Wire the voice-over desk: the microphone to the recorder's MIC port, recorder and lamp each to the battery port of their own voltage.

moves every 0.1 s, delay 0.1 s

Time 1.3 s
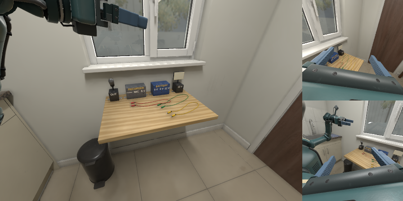C529 R563509282419506559555471578110e628571219 L487489333570512570568518429110e398538295

hold
B502499504
B508496515
B516492531
B524489546
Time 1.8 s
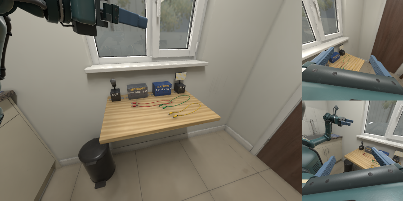C529 R563509282419506559555471578110e628571220 L487489333570511570568518429110e398538295

B530487557
B535485566
B537483571
B538483572
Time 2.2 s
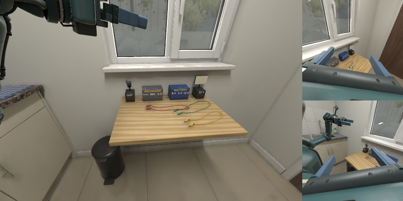C529 R563509282419506559555472578110e628571219 L487489333570512570568518429110e398538295

B537484569
B533486563
B528488554
B521490542
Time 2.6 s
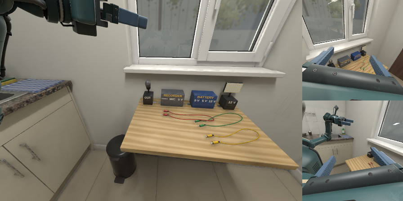C529 R563509282419506559555472579110e627571215 L487489333570512570568518429110e399538295

B514493527
B506497512
hold
hold
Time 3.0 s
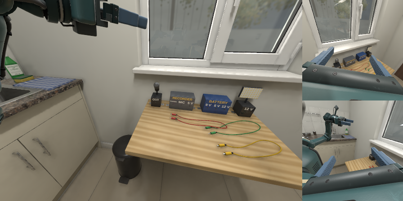C529 R563509282419506559555472579110e628571219 L487489333570512570568518429110e398538295

hold
hold
hold
R501507505500499501460
R501515512499498502460
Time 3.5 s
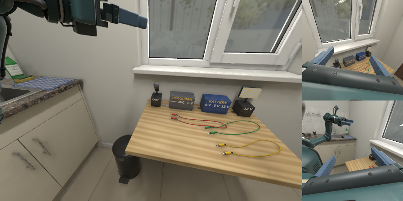C529 R563509283419506559555471579109e627572219 L487489333570512570568518429110e398538295

R502526520498496504460
R503534525497495505460
R504538529497495506460
R504540531497495505460
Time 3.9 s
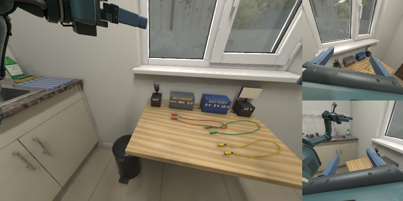C529 R563519290416503554552476582078e624577217 L487489333570512570568518429110e398538295

R503541532497495505460e497505498
R503541532497495505466
R502540533496495504500
R501539534496495503500
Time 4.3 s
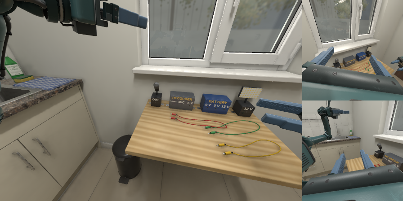C529 R565537304412499548547484587042e622581216 L487489333570512570568518429110e398538295

R500539534496495502500
R499539535496496501500
R498538536495496500500
R496537537495496499500
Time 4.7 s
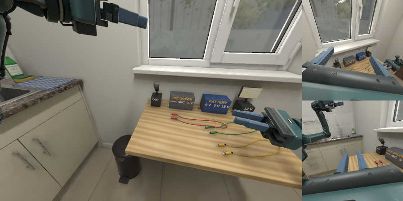C529 R565556320408499540540492591026e626579229 L487489333570512570568518429110e398538295

R494537538495496497500
R492536540494496495500
R489533541494496492500
R485531542493497489500
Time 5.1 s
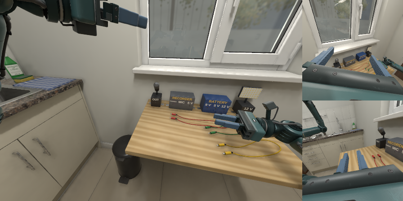C529 R562572337406506534534497594026e624578247 L487489333570512570568518429110e398538295

R480526543493498484500
R477522544493498481500
R475519545492498478500
R474518544492498477500
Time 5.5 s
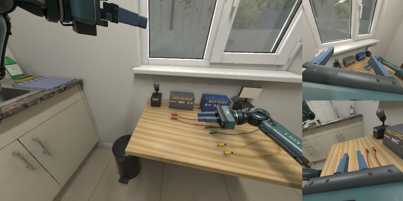C529 R554583355409531528529499596026e616577270 L487489333570512570568518429110e398538295

R474516541493499478500
R475516537494499480500
R480516525496500487500
R485515512
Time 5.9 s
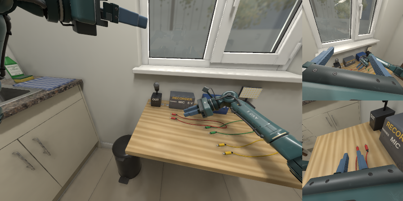C529 R544591372422559521526500597026e603571289 L487489333570512570568518429110e398538295

R492510504500501499500
hold
hold
R500500500500500500500
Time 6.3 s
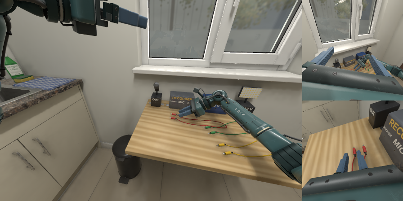C529 R541594373423561521526500596026e601571290 L487489333570512570568518429110e398538295

R500500500
R499500500
R496504502
R492509504500499500500
R487513505
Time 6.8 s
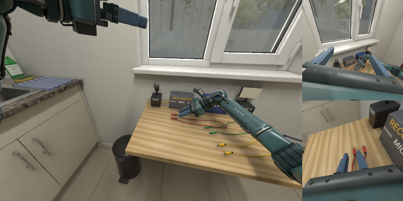C529 R541595374423561521526500596026e601572290 L487489333570512570568518429110e398538295

R486515506500499500500
R488516505
R492513503
R496507501
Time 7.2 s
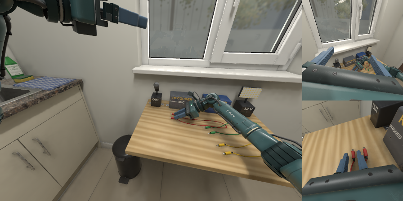C529 R535601376423561520525500597026e596574293 L487489333570512570568518429110e398538295

R499502501
hold
R500500500
hold
R500502500
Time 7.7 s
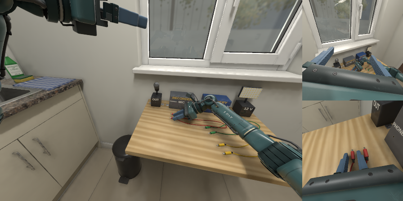C529 R534603376423561520525500597026e595574293 L487489333570512570568518429110e398538295

R500503500
R500504500
R500503500
R500503500
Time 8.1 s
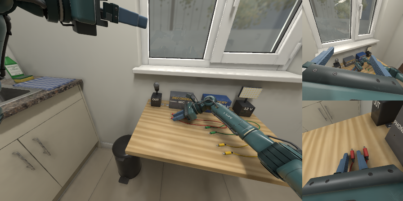C529 R534604376423561520525500597026e595575293 L487489333570512570568518429110e398538295

R500504500
R500500500
hold
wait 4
R500500500500500500474
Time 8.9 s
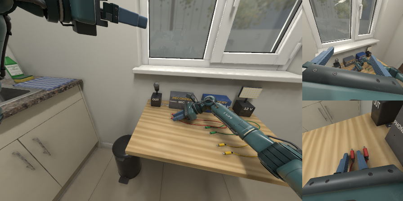C529 R534604376423561520525500597026e595575293 L487489333570512570568518429110e398538295

hold
hold
hold
hold
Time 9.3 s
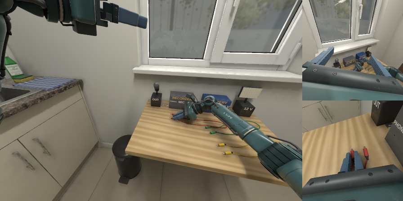C529 R534604376423561520525500597011e595575293 L487489333570512570568518429110e398538295

hold
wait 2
R501491500
R504483499500501500500
R519481498500506500500
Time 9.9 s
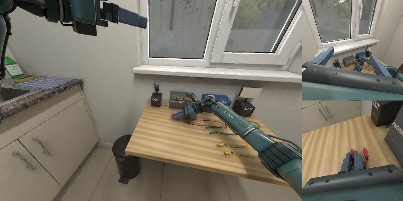C529 R535600376423561520526500597010e596573293 L487489333570512570568518429110e398538295

R536485498500513500500
R548491497500518500500
R553496496500520500500
R556499496500522500500
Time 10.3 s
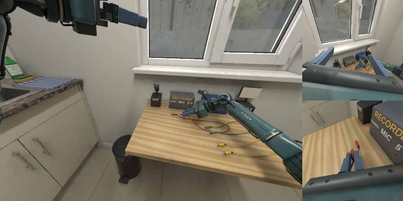C529 R551596375429561535544500590010e606572285 L487489333570512570568518429110e398538295

R556499497499523500500
R557499497499524500500
R557499496500525500500
R557499496500526500500
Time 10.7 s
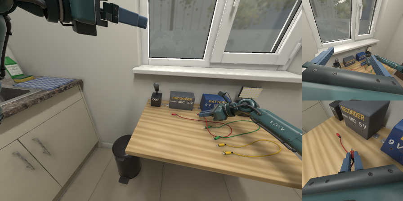C529 R578595373448561560576500566010e622568267 L487489333570512570568518429110e398538295

R558499496500526500500
R559499495500526499500
R559499494499526499500
R559499494499526500500
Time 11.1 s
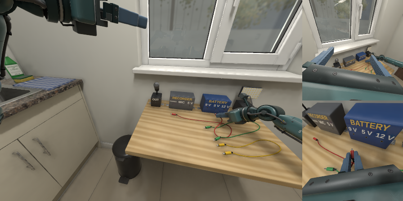C529 R600595371471561574593499537010e628562258 L487489333570512570568518429110e398538295

R559499494500525500500
R559499493500524500500
R559499493500523500500
R556499494500520500500
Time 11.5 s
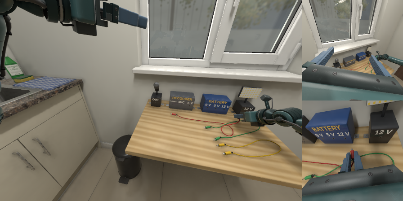C529 R625594368498561579600500502010e631556250 L487489333570512570568518429110e398538295

R550501495500517500500
R535504502500512500500
R518506510500507500500
R506504509
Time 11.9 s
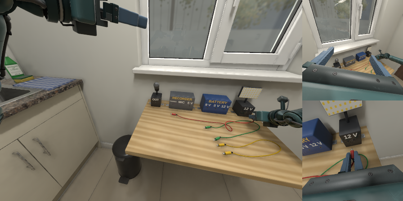C529 R643595367515561578598500481010e632555249 L487488333570512570568518429110e398538295

hold
R500500500
hold
hold
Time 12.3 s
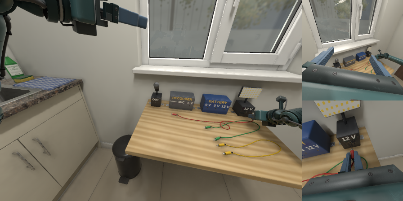C529 R644596369516561578598500479010e631558251 L487489333570512570568518429110e398538295

R500500502
R500499505
R500499506
R501499505
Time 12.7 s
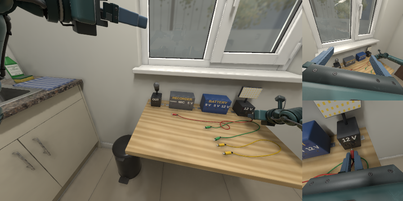C529 R644595371516561578598500480010e630559253 L487489333570512570568518429110e398538295

R501499505
R501499506
R501499506499499500500
R501500505
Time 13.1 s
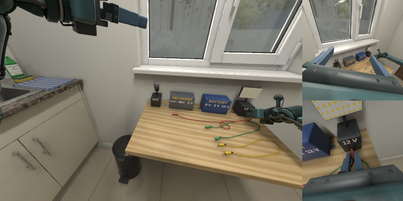C529 R645595373516561578598500480010e629560255 L487489333570512570568518429110e398538295

R500500505500500500500
R500500505
R501500505
R501500505
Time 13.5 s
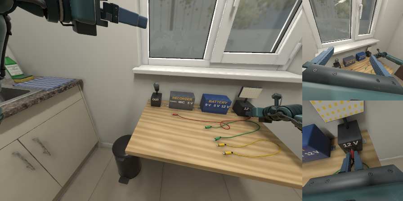C529 R645595375516561577598500480010e628561257 L487489333570512570568518429110e398538295

R501500506
R501500507
R501500508
R500501509
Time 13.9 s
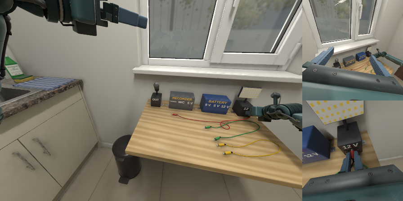C529 R646595377516562577598500480010e627562260 L487488333570511570568518429110e398538295

R500501510
R500501511502499501500
hold
hold
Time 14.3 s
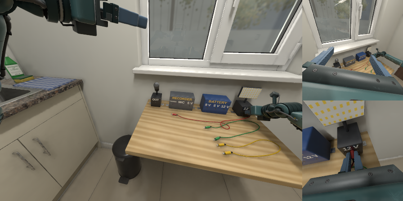C529 R646595378516562577598500480010e626562262 L487488333570511570568518429110e398538295

hold
R500500505
R500501502
R500501501501500499500
R500501499
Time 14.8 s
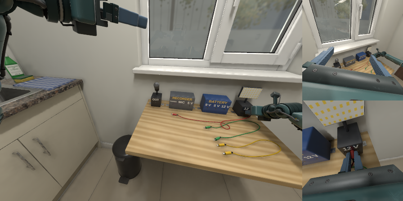C529 R646595377516561577598500480010e627562261 L487488333570512570568518429110e398538295

hold
hold
hold
R500501500500500500515
hold
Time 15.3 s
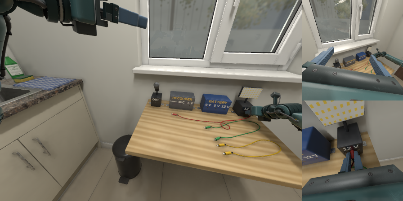C529 R646595377516561578598500480010e627562260 L487489333570512570568518429110e398538295

R500500501
hold
hold
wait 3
R499492495
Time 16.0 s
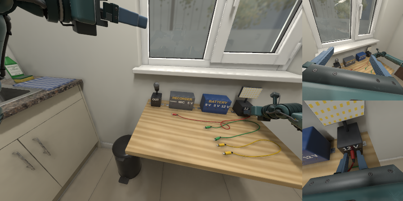C529 R646595378516561578598500480025e627562261 L487489333570512570568518429110e398538295

R494485491500499500500
R478484493500494500500
R460489498499487500500
R448496502499483500500
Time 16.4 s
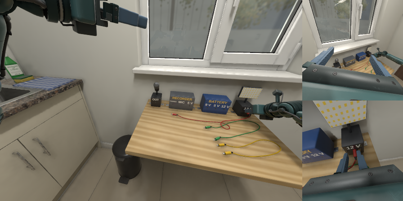C529 R642590375513561578599500483025e628560258 L487488333570512570568518429110e398538295

R443500505499480500500
R440503506499478500500
R440503506499477499500
R440502505499476499500
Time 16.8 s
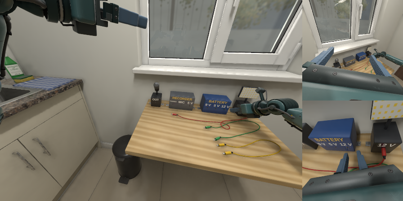C529 R618590377491562578599499512025e627561260 L487489333570512570568518429110e398538295

R440502504499475500500
R441503504499475500500
R441502504499475500500
R441502503499475500500
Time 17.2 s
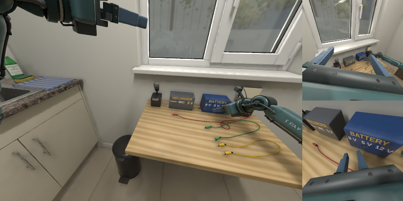C529 R593591379466564569589499546025e622566268 L487489333570512570568518429110e398538295

R441502502499476500500
R442502502499477500500
R443502503500478499500
R445504503500480499500
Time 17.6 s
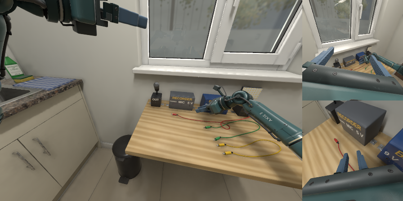C529 R564592381442565549564500577025e609570283 L487489333570512570568518429110e398538295

R451505503499483500500
R465508503499488500500
R479512504500492500500
R491509502
